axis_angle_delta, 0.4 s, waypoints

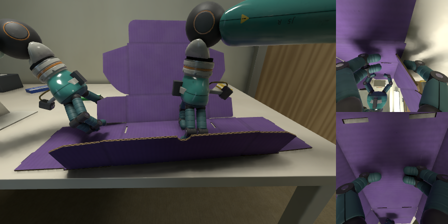R 487 -43 2, -1 11 -99, -99 -10 0, 42, tips 0 -30 129, 12 30 128, -12 29 130. L 524 166 21, 7 -57 -82, 99 10 1, 43, tips 0 31 130, 12 -30 131, -12 -29 131. Base. Head 0 24. Camera 191 0 197, 91 0 -41, 0 -100 0

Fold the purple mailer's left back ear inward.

right position: 0.1 -0.1 -1.0; rotation: 0.94 -0.33 0.12 0.3; gripper: 4.3; thumb: 0.0 0.0 0.1; index: 0.0 -0.1 0.6; middle: 0.0 0.0 0.0
left position: -3.2 -3.5 2.3; rotation: -0.75 0.67 -0.02 0.3; gripper: 4.3; thumb: 0.0 0.0 0.0; index: 0.0 0.0 -0.1; middle: 0.0 0.1 0.0
base: 0.0 0.0 0.0
